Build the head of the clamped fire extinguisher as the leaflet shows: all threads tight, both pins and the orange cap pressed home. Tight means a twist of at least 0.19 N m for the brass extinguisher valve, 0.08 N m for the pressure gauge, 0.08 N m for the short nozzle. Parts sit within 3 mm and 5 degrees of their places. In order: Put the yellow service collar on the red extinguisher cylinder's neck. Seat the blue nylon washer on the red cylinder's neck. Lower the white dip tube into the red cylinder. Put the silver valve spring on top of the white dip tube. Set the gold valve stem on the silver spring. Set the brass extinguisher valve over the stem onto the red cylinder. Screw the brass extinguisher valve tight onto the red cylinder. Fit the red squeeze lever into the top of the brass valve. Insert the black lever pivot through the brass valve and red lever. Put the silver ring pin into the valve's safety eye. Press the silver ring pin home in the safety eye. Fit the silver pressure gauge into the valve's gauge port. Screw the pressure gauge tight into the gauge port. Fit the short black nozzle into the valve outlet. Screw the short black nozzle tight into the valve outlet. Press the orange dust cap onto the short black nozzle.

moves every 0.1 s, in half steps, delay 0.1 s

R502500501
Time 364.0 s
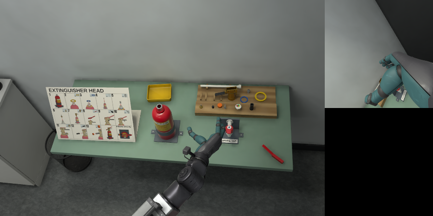C557 R502786407476524594597498525093t515490622i521603619m504605623r487605619l472601598e468784337

B503499500
B512497500
B523493500
B534490500
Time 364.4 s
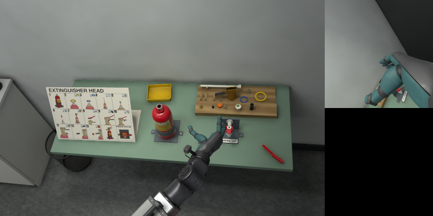C557 R503785410476523594597497525093t515490622i521603619m504605623r487605619l472601598e470784339

R503504505 B544487500
B552485500
B557484500
B561483500
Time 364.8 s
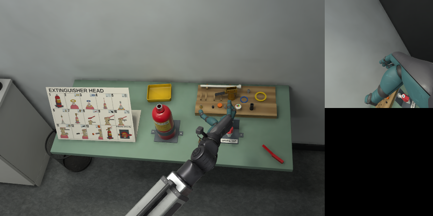C557 R515786428476524594597498525093t515490622i521603619m504605623r487605619l472601598e480785355

B562482500
B561482500
B558483500
B552485500
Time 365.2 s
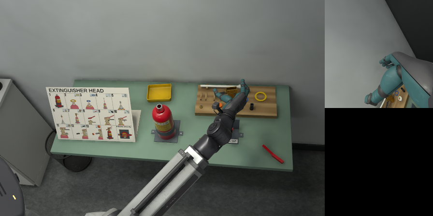C557 R530786451476524594597498525093t515490622i521603619m504605623r487605619l472601598e495784378

B545487500
B536490500
B525493500
B513496500
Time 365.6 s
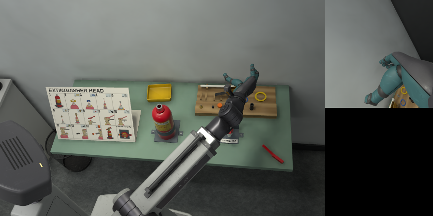C557 R541786468476524594597498525093t515490622i521603619m504605623r487605619l472601598e506784396

hold
hold
hold
hold
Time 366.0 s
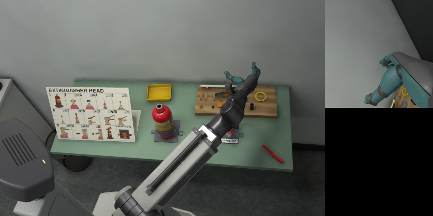C557 R541786468476524594597498525093t515490622i521603619m504605623r487605619l472601598e508784398

hold
Rm500499500
Ri498500500m500488501r500493502l500499501
Ri496500500m500458493r500469502l501484506
Ri495500500m501445481r502440484l505455503
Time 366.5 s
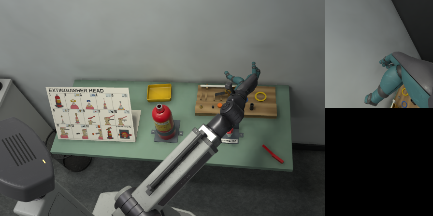C557 R542786469476524594597498525093t515490622i521603619m504602623r487604620l472601599e508784398

Rm502451469r503438461l508440484
Rr501460458l508453470
Rm501489486r501487474l505477474
Rm501495492l503492484
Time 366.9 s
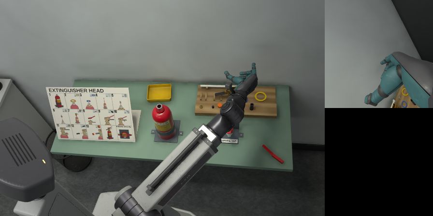C557 R542786469476524594597498525068t515490622i516603619m506541596r490534588l479540588e508784398

Rm500497494r501499498l502498496
R505512507497500500500t500504500i500497501r501499499l502498494
R513532516492500501500t500507500i499494502m500500498
R523558526485500503500t500510500i499491502r500500499
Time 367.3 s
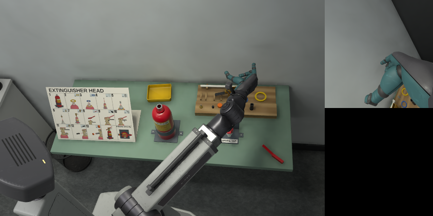C557 R542787469476524594597498525064t515491622i516603619m506536588r491531579l480533574e509785399

R533580535476500501500t500510500i499490503
R540594543470498499500t500510496i500491498
R543600548467498496500t500511489i500492493
R545600550464498494500t500507492i500495493
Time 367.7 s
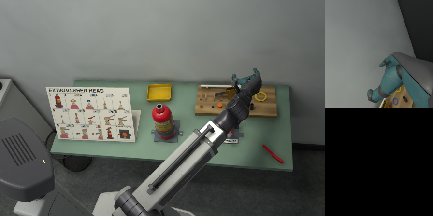C557 R548804476475539589596502526045t515504621i515591621m506536587r491531578l481532571e516791407

R545600550461498491500t500501497i500496493
R543600548459498490500t500501499i500499500
R542598550458498489500t498501498i500499498
R544600551455496486500
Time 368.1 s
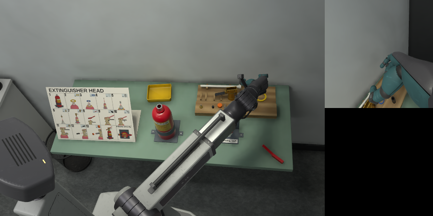C557 R558827486476563574596504528036t515510614i515585614m506536587r491531578l481532571e525799422

R544600551453496485500t500500498
R540600549453496482500
R536602548452496479500t501500500
R531606544452496479500
